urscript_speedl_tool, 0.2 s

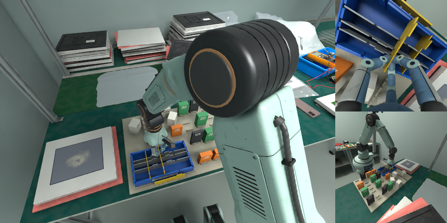R -41 619 306, 6 98 -16, -96 2 -28, 0, tips 0 -10 147, 6 4 146, -6 4 146. Base. Camera 1437, 0 75 66, 100 0 0

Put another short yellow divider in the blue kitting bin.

speedl(in_tool([-0.008, 0.001, 0.033, 0.00, 0.03, 0.04]), a=5)
rq_move(255)
set_thumb([0.000, 0.000, 0.000])
set_index([0.000, 0.000, 0.000])
set_middle([0.000, 0.000, 0.000])
set_base([0.000, 0.000, 0.00])
